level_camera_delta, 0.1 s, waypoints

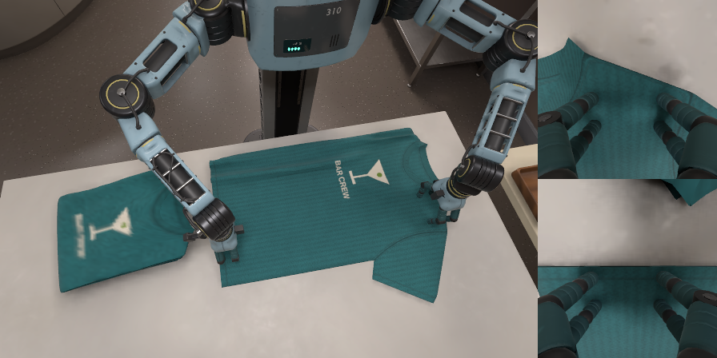R -118 835 187, 0 100 0, -17 0 99, 63, tips 18 -40 131, 19 40 131, -19 40 131, -19 -39 131. L 463 834 291, 0 100 0, 17 0 -99, 63, tips 19 40 131, 19 -40 131, -19 -40 131, -19 40 131. Base. Camera 852, -1 91 41, 100 1 0

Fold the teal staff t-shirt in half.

R500503500500500500501t500500500i500500500m500500500r500500500 L500504500500499501501t500500500i500499500m500500500r500500500 B500500500
